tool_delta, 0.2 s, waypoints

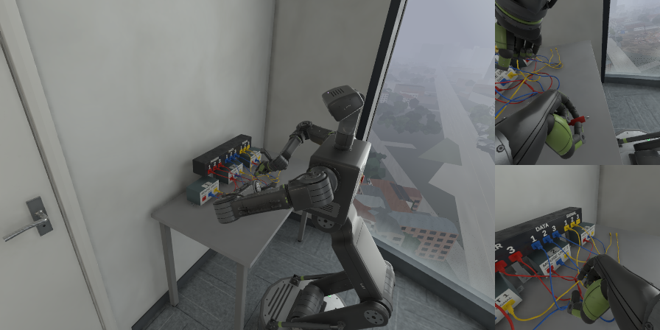R 78 713 1276, -63 77 12, 19 0 98, 11, tips 18 28 106, 18 66 108, 6 43 75, -10 41 66, -22 39 60. L 169 812 1098, 43 90 -8, -19 1 -98, 1, tips 18 -35 106, 18 -57 108, 7 -44 69, -10 -40 61, -21 -40 55. Base. Camera 1609, 2 46 89, 100 -5 0

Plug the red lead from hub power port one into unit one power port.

R500500500499499501499t500500500i500499500m500500499r500500500l501500500 L504500483501502497499t500498499i500504498m500500497r500500498l501499499 B500500500
